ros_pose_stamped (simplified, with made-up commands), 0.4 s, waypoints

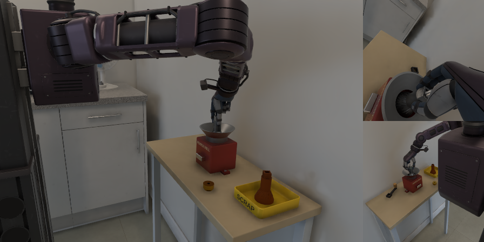R 476 -96 158, 0 0 -100, 33 94 0, 19, tips 12 22 104, 20 53 105, 4 54 105, -9 36 47, -18 35 43. Base. Camera 42 -771 386, 40 87 -28, 91 -41 1
pose: {position: {x: 0.4765, y: -0.0964, z: 0.1581}, orientation: {x: 0.168, y: 0.986, z: 0.000, w: 0.002}}
gripper: {position: 0.0194}
thumb: {thumb_x: 0.0124, thumb_y: 0.0219, thumb_z: 0.1044}
index: {index_x: 0.0199, index_y: 0.0535, index_z: 0.1053}
middle: {middle_x: 0.0043, middle_y: 0.0543, middle_z: 0.1047}
ring: {ring_x: -0.0086, ring_y: 0.0360, ring_z: 0.0471}
little: {little_x: -0.0183, little_y: 0.0347, little_z: 0.0430}
base: {forward: 0.0000, left: 0.0000, turn_left: 0.000}

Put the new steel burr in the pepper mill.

pose: {position: {x: 0.4790, y: -0.0898, z: 0.1985}, orientation: {x: 0.173, y: 0.985, z: 0.000, w: 0.001}}
gripper: {position: 0.0458}
thumb: {thumb_x: 0.0124, thumb_y: 0.0093, thumb_z: 0.1038}
index: {index_x: 0.0199, index_y: 0.0676, index_z: 0.1049}
middle: {middle_x: 0.0049, middle_y: 0.0679, middle_z: 0.1046}
ring: {ring_x: -0.0086, ring_y: 0.0349, ring_z: 0.0507}
little: {little_x: -0.0182, little_y: 0.0337, little_z: 0.0460}
base: {forward: -0.0001, left: -0.0001, turn_left: 0.000}
